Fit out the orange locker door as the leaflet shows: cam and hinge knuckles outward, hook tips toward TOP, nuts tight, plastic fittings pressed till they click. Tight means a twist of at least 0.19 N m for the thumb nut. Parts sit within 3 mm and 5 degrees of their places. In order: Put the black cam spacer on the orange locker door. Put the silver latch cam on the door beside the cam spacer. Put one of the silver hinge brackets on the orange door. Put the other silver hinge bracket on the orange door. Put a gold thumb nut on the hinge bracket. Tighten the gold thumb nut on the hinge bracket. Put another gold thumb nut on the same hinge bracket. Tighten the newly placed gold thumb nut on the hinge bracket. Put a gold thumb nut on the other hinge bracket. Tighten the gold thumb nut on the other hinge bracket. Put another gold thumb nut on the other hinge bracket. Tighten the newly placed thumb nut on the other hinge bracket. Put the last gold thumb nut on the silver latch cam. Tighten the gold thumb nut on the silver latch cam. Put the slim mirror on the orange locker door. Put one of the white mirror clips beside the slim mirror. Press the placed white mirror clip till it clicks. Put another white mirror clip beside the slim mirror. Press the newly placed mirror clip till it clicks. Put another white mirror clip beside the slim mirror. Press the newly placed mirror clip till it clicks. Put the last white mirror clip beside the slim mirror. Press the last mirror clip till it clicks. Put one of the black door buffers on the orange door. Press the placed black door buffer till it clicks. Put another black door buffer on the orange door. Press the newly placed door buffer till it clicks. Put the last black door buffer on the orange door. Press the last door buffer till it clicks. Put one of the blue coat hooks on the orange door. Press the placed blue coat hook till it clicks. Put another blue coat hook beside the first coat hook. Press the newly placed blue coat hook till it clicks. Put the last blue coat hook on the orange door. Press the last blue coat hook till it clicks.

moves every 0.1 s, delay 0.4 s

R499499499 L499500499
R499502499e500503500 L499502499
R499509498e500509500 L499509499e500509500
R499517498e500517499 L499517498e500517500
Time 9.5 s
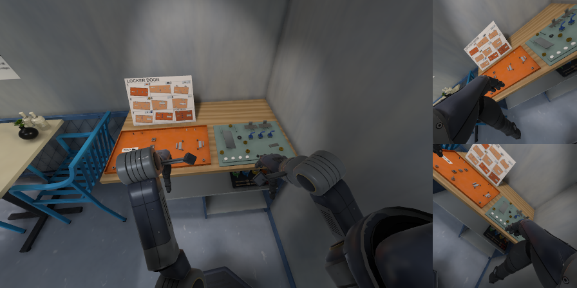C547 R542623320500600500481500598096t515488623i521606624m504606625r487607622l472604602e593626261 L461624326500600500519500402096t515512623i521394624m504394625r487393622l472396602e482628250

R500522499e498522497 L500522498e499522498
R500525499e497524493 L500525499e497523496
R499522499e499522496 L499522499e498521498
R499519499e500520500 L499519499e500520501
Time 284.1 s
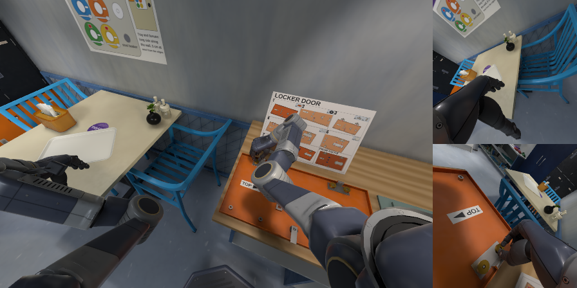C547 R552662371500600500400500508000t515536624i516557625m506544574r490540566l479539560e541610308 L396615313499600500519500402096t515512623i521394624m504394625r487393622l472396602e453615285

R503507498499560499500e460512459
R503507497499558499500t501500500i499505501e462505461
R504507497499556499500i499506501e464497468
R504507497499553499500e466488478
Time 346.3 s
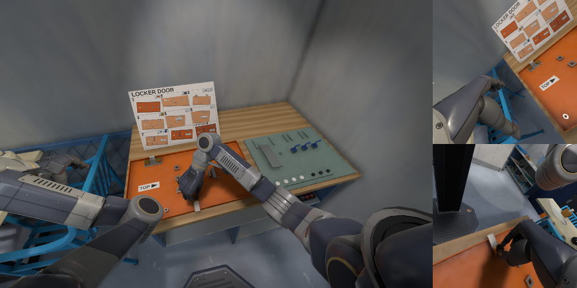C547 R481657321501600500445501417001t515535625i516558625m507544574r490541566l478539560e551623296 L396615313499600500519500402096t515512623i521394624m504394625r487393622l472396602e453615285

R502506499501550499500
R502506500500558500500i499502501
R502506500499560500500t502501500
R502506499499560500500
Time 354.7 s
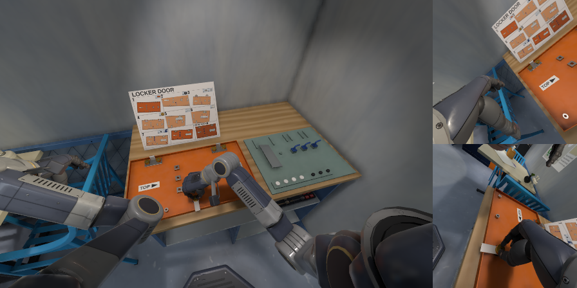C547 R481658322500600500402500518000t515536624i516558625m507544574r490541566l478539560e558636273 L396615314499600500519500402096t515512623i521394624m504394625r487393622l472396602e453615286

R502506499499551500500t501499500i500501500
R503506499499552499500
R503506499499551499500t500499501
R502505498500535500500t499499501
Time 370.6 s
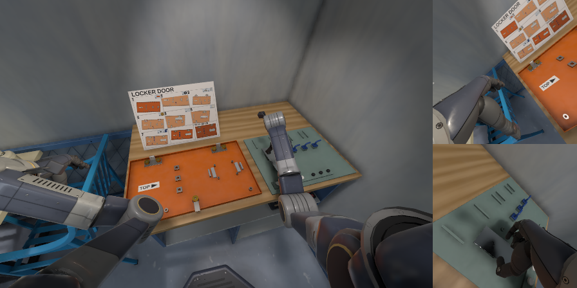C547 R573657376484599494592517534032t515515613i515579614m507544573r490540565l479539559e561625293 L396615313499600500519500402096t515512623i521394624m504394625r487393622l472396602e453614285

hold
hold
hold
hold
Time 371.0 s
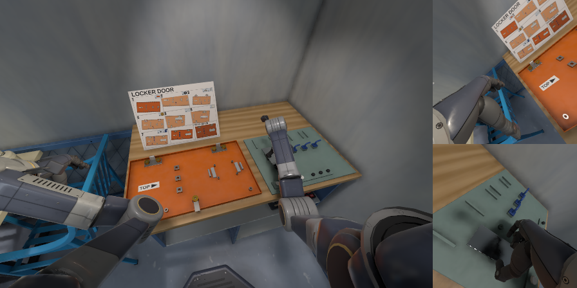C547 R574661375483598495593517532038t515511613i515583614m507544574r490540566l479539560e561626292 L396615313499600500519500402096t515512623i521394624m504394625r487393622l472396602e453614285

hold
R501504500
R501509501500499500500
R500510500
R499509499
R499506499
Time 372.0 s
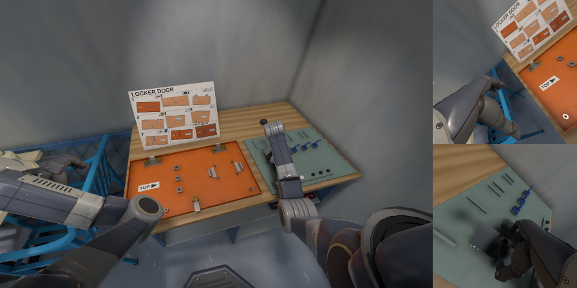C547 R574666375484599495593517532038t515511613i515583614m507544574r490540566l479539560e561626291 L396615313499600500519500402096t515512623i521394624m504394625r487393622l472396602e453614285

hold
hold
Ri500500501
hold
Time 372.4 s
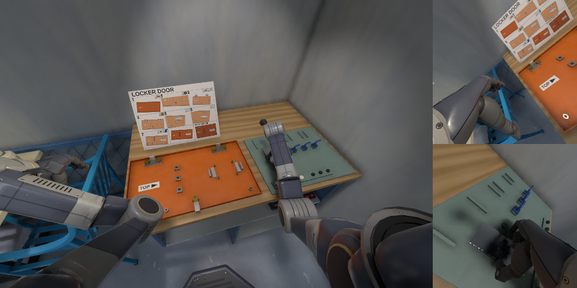C547 R574666375484599495593517532038t515511613i515583614m507544574r490540566l479539560e561626292 L396615313499600500519500402096t515512623i521394624m504394625r487393622l472396602e453614286

hold
hold
hold
R499503498t501505494i501496494
hold
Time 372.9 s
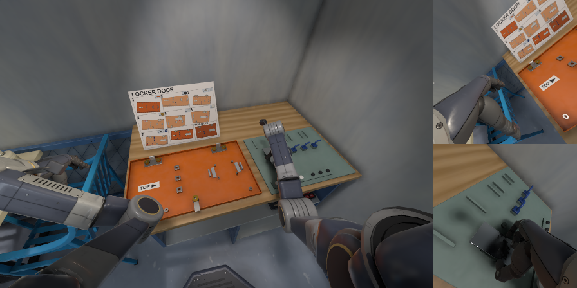C547 R574666376484599495593517532038t515511613i515582614m507544574r490540566l479539560e561626292 L396615313499600500519500402096t515512623i521394624m504394625r487393622l472396602e453614286

R499503498t500503497i500498498
R500502499t499501503i500497503m500500499r500500499l500500499
R500502499t499503503i500494503m500500497r500500497l500500497
R499504498i500495502l501500497
R499506498i500496500m500500497r500500497
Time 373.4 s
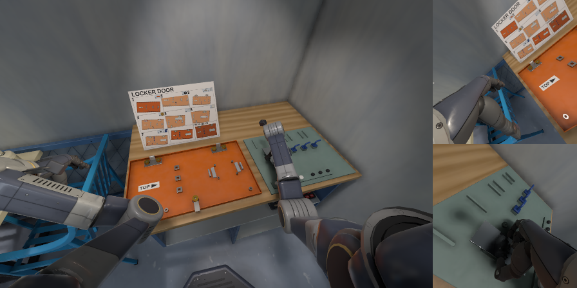C547 R574667375484599494593517532034t516514609i516581609m507544574r490540566l479539560e561626291 L396615313499600500519500402096t515512623i521394624m504394625r487393622l472396602e453614285

R499507497m500500497r500500497l501501498
R499508497m500500497l500501498
hold
Rm500500498r500501499l500501498
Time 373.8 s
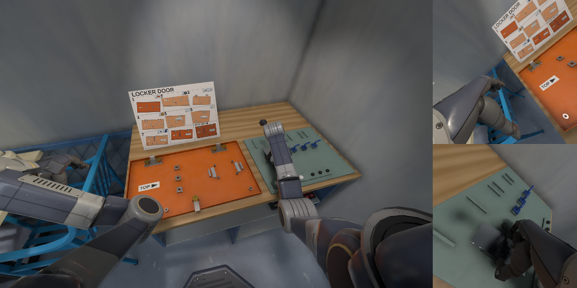C547 R574666376484599495593517532034t515514611i515580612m507544571r490540563l479539557e561626292 L396615313499600500519500402096t515512623i521394624m504394625r487393622l472396602e453615286

hold
R499506497
R499502498r499501499
R500497498
R500494498500500499500
R500491498501500498500t500504499i501496499
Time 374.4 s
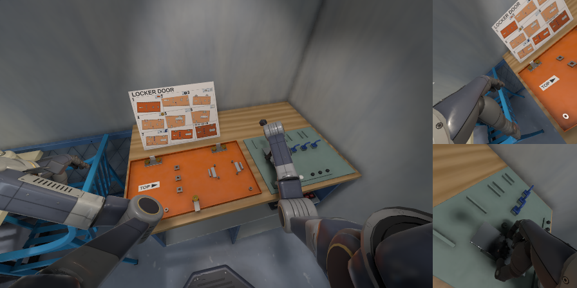C547 R575667376484599495593517532034t516513611i515580612m507544567r490541560l479541554e561626292 L396615314499600500519500402096t515512623i521394624m504394625r487393622l472396602e453615286

R499488498502500496500t500505498i501495498m500500499r500501499
R499487498502500495500t500506498i501494498m500501498r500501498l500500499
R499491499m500500497l500501498
R500497500500500499500m500501497r500501498
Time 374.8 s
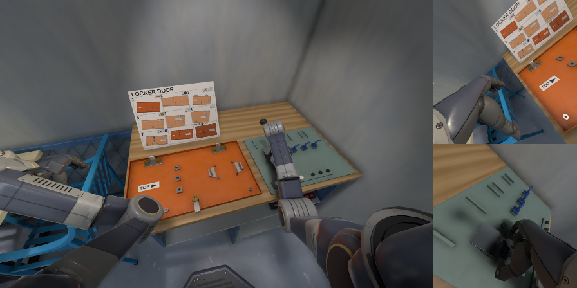C547 R574664375485599495593516532033t515514612i515580612m507544567r490541559l479541553e560626291 L396615313499600500519500402096t515512623i521394624m504394625r487393622l472396602e453614285

Rr500501498
R500499499
hold
R500498499
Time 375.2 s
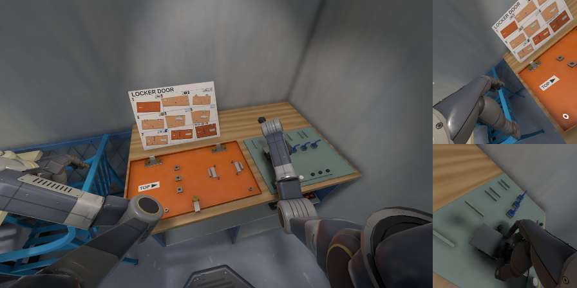C547 R574661375490599497594511533034t516514611i515580612m507544564r490542558l478541552e560626291 L396615313499600500519500402096t515512623i521394624m504394625r487393622l472396602e453614285

R500496499
R500492499
R497488498
R485486495500497499500
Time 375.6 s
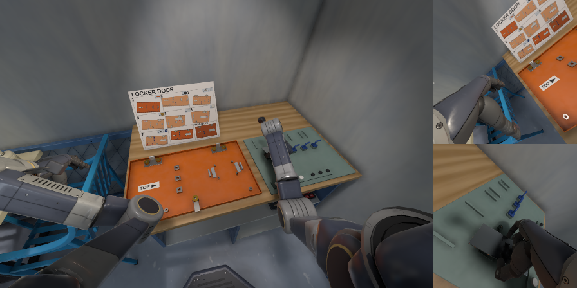C547 R574661375490599496594511533034t516514611i515580612m507545563r490543556l478542551e560626291 L396615313499600500519500402096t515512623i521394624m504394625r487393622l472396602e453614285

R471486492500492499500
R461488490500485499500e496505492
R456490488501478499500
R460493489501472499500
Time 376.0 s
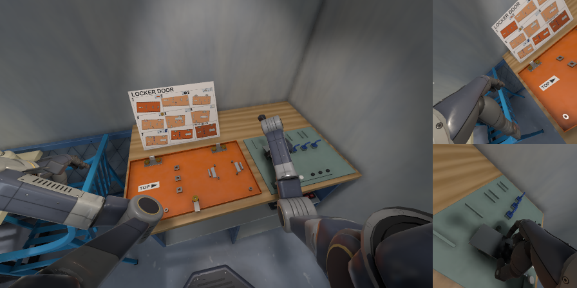C547 R571657374490599496593510534034t516514611i515580612m507545563r490543556l478542551e559626292 L396615313499600500519500402096t515512623i521394624m504394625r487393622l472396602e453614285

R466497491501468499500
R472499493502467499500
R475499493502467499500
R476499493502467499500
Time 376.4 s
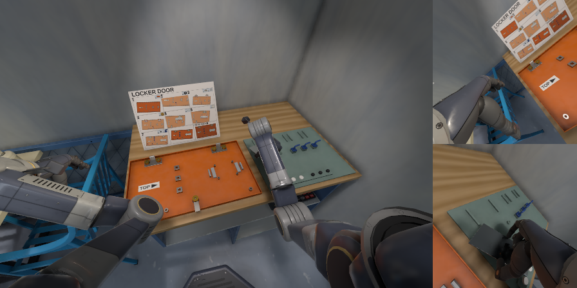C547 R554652370494600495578508562034t516514611i515580612m507545563r490543556l478542551e558630286 L396615313499600500519500402096t515512623i521394624m504394625r487393622l472396602e453615285

R476500493502467499500
R473501492502467500500
R470501491503468500500
R466504490502471500500
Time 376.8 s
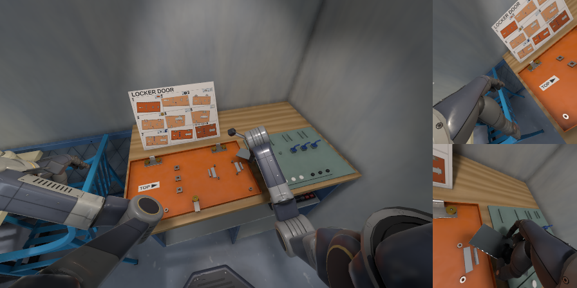C547 R543652368498600495543505590034t515514611i515580612m507545563r490543556l478542551e558633280 L396615313499600500519500402096t515512623i521394624m504394625r487393622l472396602e453615285

R464507490501476501500
R464508490501484501500
R467510491501491500500e499500499
R478513493501495500500
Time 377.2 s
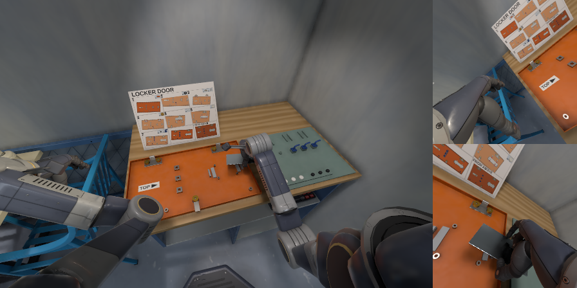C547 R531653365501600499495501600034t515514611i515580612m507545563r490543556l478542551e559635274 L396615313499600500519500402096t515512623i521394624m504394625r487393622l472396602e453615285

R489515496500497501500
R495513498500499501500
R499508499
R501503499
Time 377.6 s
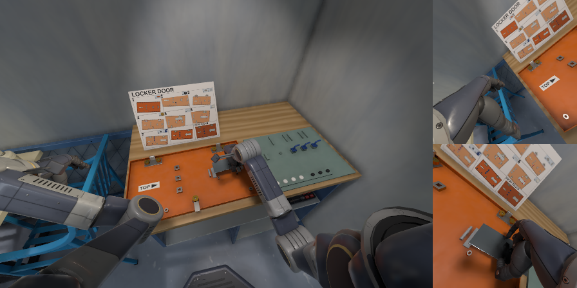C547 R516658361501600500473500596034t516514611i515580612m507545563r490543556l478542551e558636273 L396615313499600500519500402096t515512623i521394624m504394625r487393622l472396602e453615285

R501501499
hold
hold
hold
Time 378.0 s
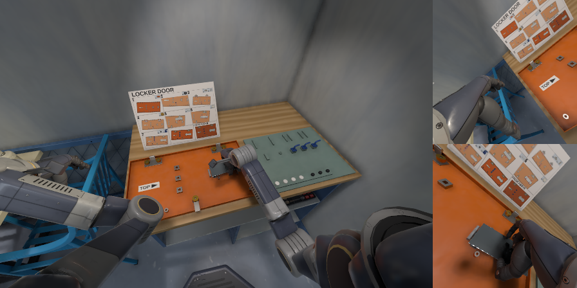C547 R513663360500600500471500596034t515514611i515580612m507545563r490543556l478542551e558636271 L396615313499600500519500402096t515512623i521394624m504394625r487393622l472396602e453615285

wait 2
R500502499504500501500
R500505499507500502500
R500506498506500501500
R500505498504500501500
R500504499
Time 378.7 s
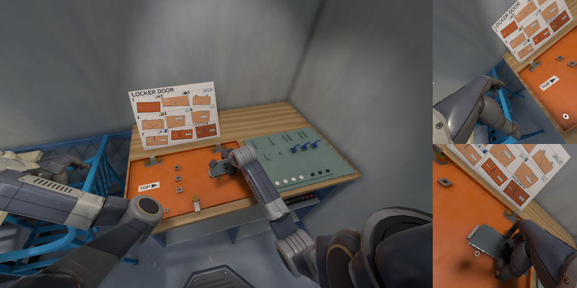C547 R514663361499600502471498596034t515514611i515580612m507545563r490543556l478542551e558637269 L396615313499600500519500402096t515512623i521394624m504394625r487393622l472396602e453615285

R501503500
R501502498
R501501496
R501500497497500499500
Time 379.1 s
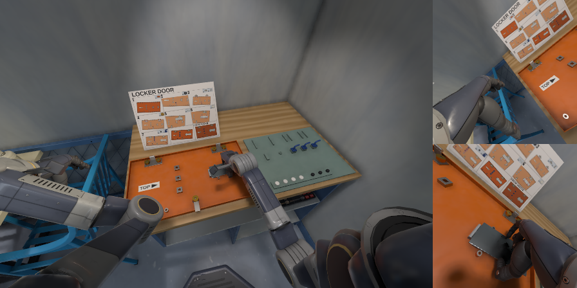C547 R513666360498600508472491595034t515514611i515580612m507545563r490543556l478542551e557638265 L396615313499600500519500402096t515512623i521394624m504394625r487393622l472396602e453615285

R500501498495500498500
R500502499494500498500
R500502500495500499500
hold
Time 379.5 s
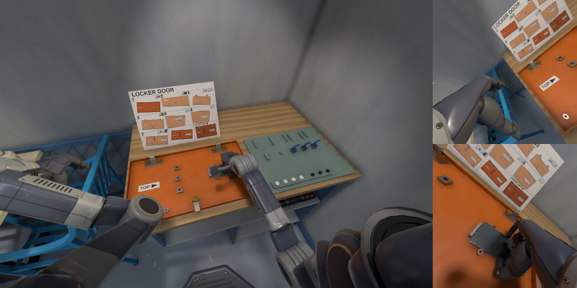C547 R514667360498600508472492596034t516514611i515581612m507545563r490543556l478542551e557638263 L396615313499600500519500402096t515512623i521394624m504394625r487393622l472396602e453615285

hold
hold
hold
hold
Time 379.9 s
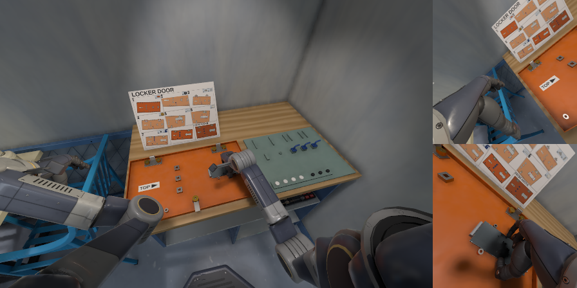C547 R514668360500600500472500596034t515514611i515581612m507545563r490543556l478542551e557637268 L396615313499600500519500402096t515512623i521394624m504394625r487393622l472396602e453615285

R501500499
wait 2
Rt500502500i501496499
Rt500499500i500499500
Rt500498503i500502503
Rt500498504i500503504
Rt500498503
hold
R500498499i500499501
R500493499
R500483499
R500471500m500499502r500499502l500499501
R502462499500501500500t500499500m500499505r500498503l500498503
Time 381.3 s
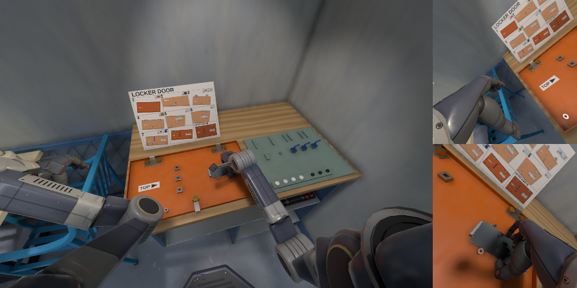C547 R514668360500600500472500596039t516512614i515584616m507545563r490543556l478542551e557637268 L396615313499600500519500402096t515512623i521394624m504394625r487393622l472396602e453615285

R505457498499502500500m500500506r500497504l501497504
R510463497499506500500t499499500m500500506r500499506l501499505
R517476496500511500500m500500505
R521488495500513500500i500501499m500499505r500500504l500500503
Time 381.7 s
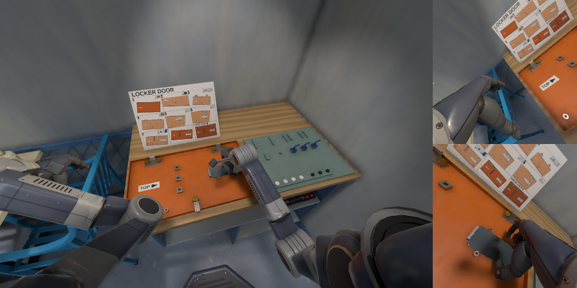C547 R514656360500600501472499596038t516511614i515583616m507544565r490542558l478541553e558636272 L396615313499600500519500402096t515512623i521394624m504394625r487393622l472396602e453615285

R519494496500511500500t500499500
R514497497500508500500r500500502l500500502
R509498497500505500500
R505499498500503499500
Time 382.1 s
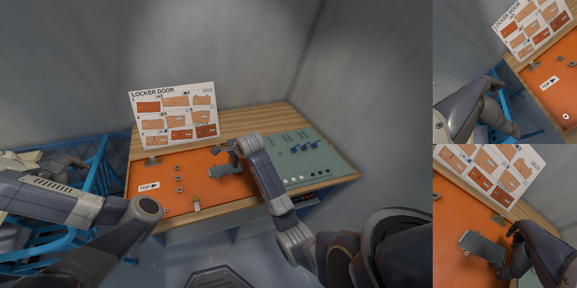C547 R519645359500600500484500599038t515511614i515583616m507544572r490541564l479539557e558634276 L396615313499600500519500402096t515512623i521394624m504394625r487393622l472396602e453615285

hold
hold
hold
hold
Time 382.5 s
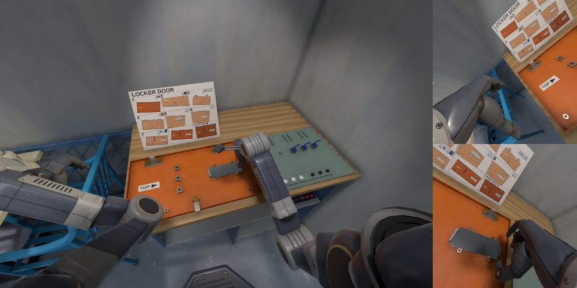C547 R525644358500600500495500600039t515510614i515584615m507544574r490540566l478539559e558635274 L396615313499600500519500402096t515512623i521394624m504394625r487393622l472396602e453615285

Rt500499501i500501502m500500501
Rt501495505i501506506m499501512
Rt503488508i504514509m498514534
Rt498483507i506515507m499544546
Rt499485504i506511503m501557536
Rt501491501i505505501m502547515
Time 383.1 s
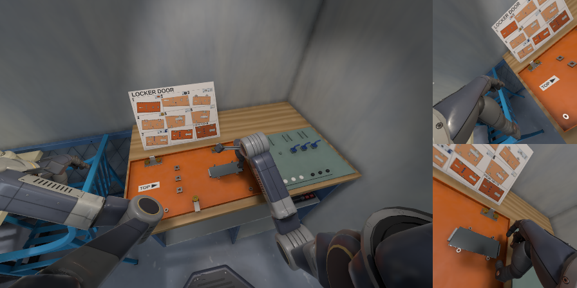C547 R525644358500600500495500600040t515509615i515585617m507543575r490541566l478539560e558635274 L396615313499600500519500402096t515512623i521394624m504394625r487393622l472396602e453615285

Rt500496499i503504499m501524501
Rm500508499
Ri500502499
Rt500499500m500501500
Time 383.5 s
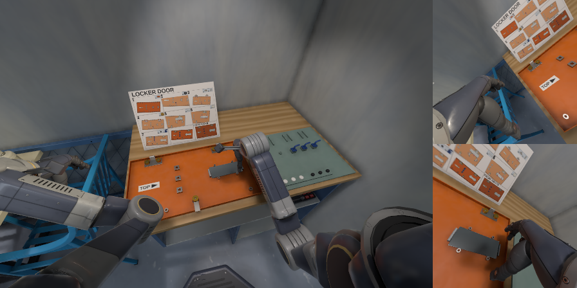C547 R525644358500600500495500600093t515490624i522603625m506592626r490541566l478539560e558635274 L396615313499600500519500402096t515512623i521394624m504394625r487393622l472396602e453615285

R501499499t500510502i500498500m500495500
R505498498500501500500t500518502i500491500m500488500
R512496497500502500500t500515501m500488500
R521493495500505500500t500510500i500494499m500488500
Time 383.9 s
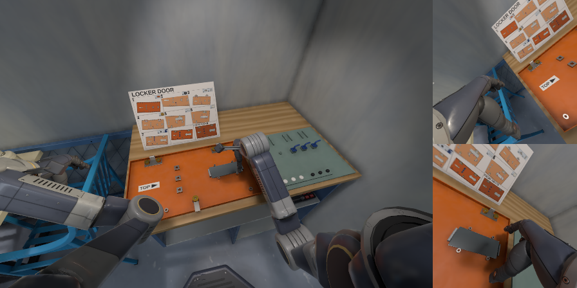C547 R525644358500600500495500600096t515488623i523602626m506606625r490541566l478539560e558635274 L396615313499600500519500402096t515512623i521394624m504394625r487393622l472396602e453615285

R529490493500509500500t500510500i500493499m500488500
R532491492500513500500t500513500i500490500m500488500
R532493492500516500500t500512500i500490500m500488500e505501496
R529494493500517500500t500510500i500489500m500488500
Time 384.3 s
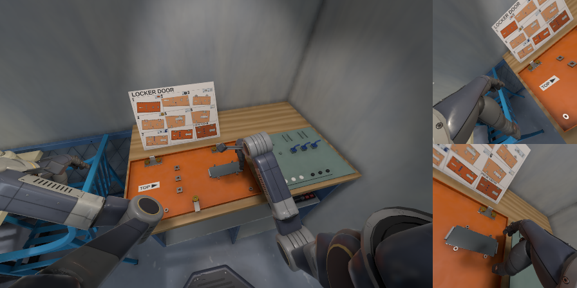C547 R530642357500600500499500600073t515505625i523592626m506593625r490541566l478539560e558635273 L396615313499600500519500402096t515512623i521394624m504394625r487393622l472396602e453615285

R525496494500517500500t500509500i500489500m500488500
R522497495500517500500t500504500i500488500m500495500
R520498495500518500500t500503500i500494500m500495500
R518498496500518500500i500498500m500499500
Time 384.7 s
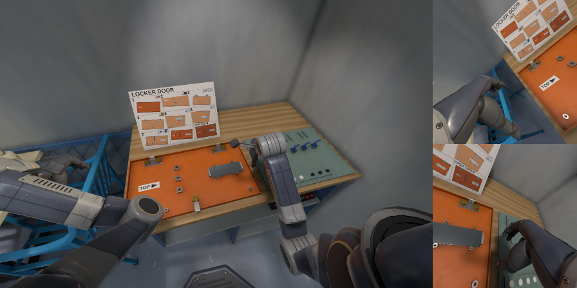C547 R544639354500600500522500598044t515519625i523580626m506577625r490541566l478539560e560636271 L396615313499600500519500402096t515512623i521394624m504394625r487393622l472396602e453615285

R517498496500517499500t500506498i500498499m500496499r500500499l501500499
R517499496500517499500t500501500m501500500r500499500l501500500
R516500496500517500500t500504499i500496499m500498499r500500499
R516500496500518500500t501507498i500496499m500497499r500500497l500500498
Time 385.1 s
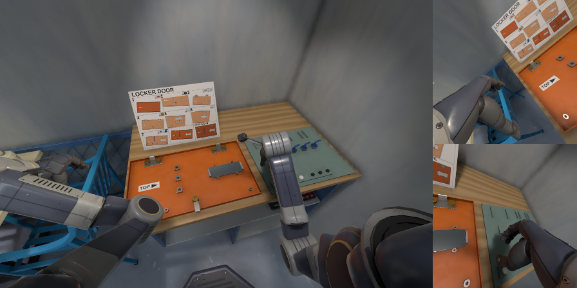C547 R553638352499600500548500588031t515524625i523570626m506569625r490541566l478539560e559636271 L396615313499600500519500402096t515512623i521394624m504394625r487393622l472396602e453615285

R516501495499518500500t501509498i500495499m500496499
R517502495500517500500t500497501i500502501m500501501r500500501l500500501
R518503496500517500500m500502501l500500502
R520506495500517500500
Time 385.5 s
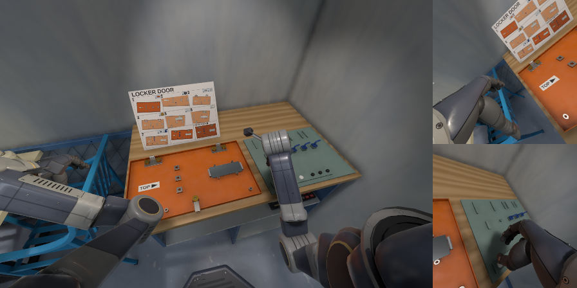C547 R560638351500600500569500572022t515529623i523566625m506567624r490540565l479539559e559636272 L396615313499600500519500402096t515512623i521394624m504394625r487393622l472396602e453615285

R522509495500517500500r500500501
R523513494500516500500
R523515494500513499500
R522518494500509499500
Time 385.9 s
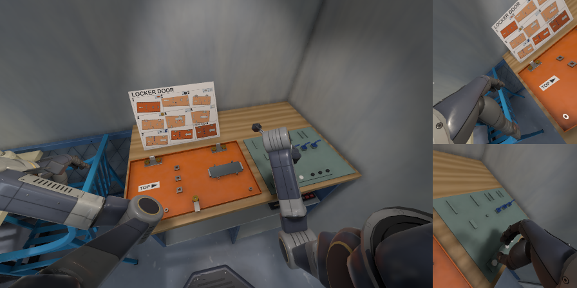C547 R568640349500600500586500551025t515527624i523567625m506567625r490540566l479539559e559635273 L396615313499600500519500402096t515512623i521394624m504394625r487393622l472396602e453615285

R520519495500506500500
R518520495500505500500
R516519496500504500500
R515519496500503500500
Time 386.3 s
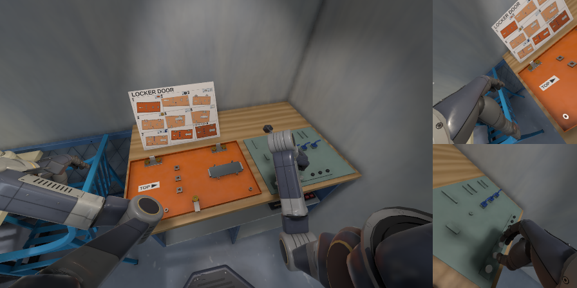C547 R577646347500600500594500534026t515527624i523567625m506567625r490540566l479539559e559636272 L396615313499600500519500402096t515512623i521394624m504394625r487393622l472396602e453615285

R514518496500502500500
R509516497
R503513498
R501510499
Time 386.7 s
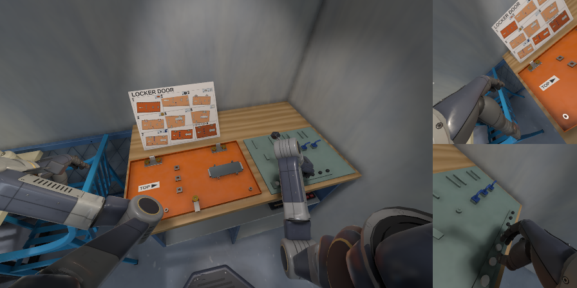C547 R586656345500600500596500527026t515527624i523567625m506567625r490540566l479539559e559637266 L396615313499600500519500402096t515512623i521394624m504394625r487393622l472396602e453615285

R500507499
R500504499
hold
hold
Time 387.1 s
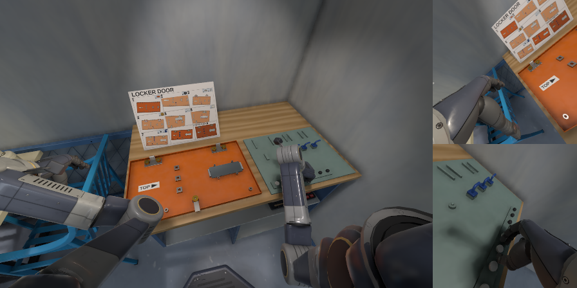C547 R588662345500600500597500526026t515527624i523567625m506567625r490540566l479539559e558638264 L396615313499600500519500402096t515512623i521394624m504394625r487393622l472396602e453615285

hold
Ri501500500
Rt500499500
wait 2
Rt499499500
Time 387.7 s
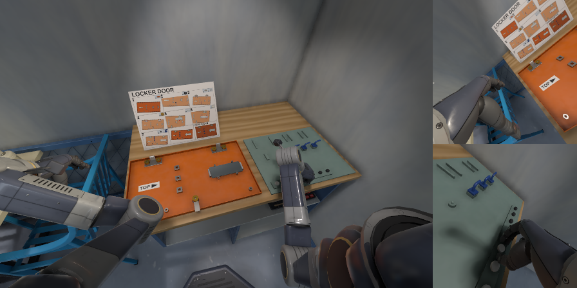C547 R589663345500600500597500526026t515527624i523567625m506567625r490540566l479539559e558638263 L396615313499600500519500402096t515512623i521394624m504394625r487393622l472396602e453615285

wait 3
R499500500i499500500
R498501501
hold
R499501499500500500500
hold
hold
